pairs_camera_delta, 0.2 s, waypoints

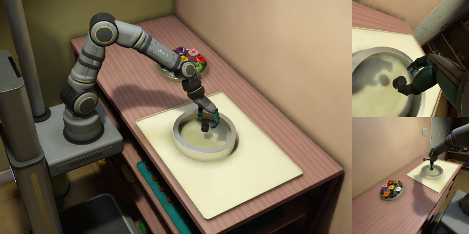R 116 15 1539, -4 74 68, 81 43 -41, 43, tips 12 12 105, 18 67 105, 3 67 105. Base. Camera 1141, 5 -74 -67

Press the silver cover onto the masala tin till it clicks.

position x=+0 y=+1 z=+1 grip=+1 thumb thumb_x=+0 thumb_y=+0 thumb_z=+0 index index_x=+0 index_y=+0 index_z=+0 middle middle_x=+0 middle_y=+0 middle_z=+0 | base forward=+0 left=+0 turn_left=+0.0
